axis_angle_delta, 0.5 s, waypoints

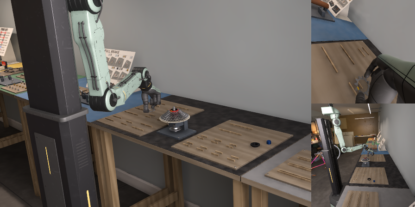R 562 167 37, 0 0 -100, 95 30 0, 29, tips 22 23 130, 22 89 131, 8 52 80, -13 50 71. Base. Camera -893 -1220 691, 70 65 -29, 66 -75 -8

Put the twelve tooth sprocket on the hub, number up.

position: -6.2 -15.4 9.1; rotation: 0.03 0.16 0.99 6.4; gripper: 1.4; thumb: 0.0 0.4 -0.1; index: 0.1 -0.4 -0.1; middle: 0.0 0.0 0.0; ring: 0.0 0.0 0.0
base: 0.0 0.0 0.0
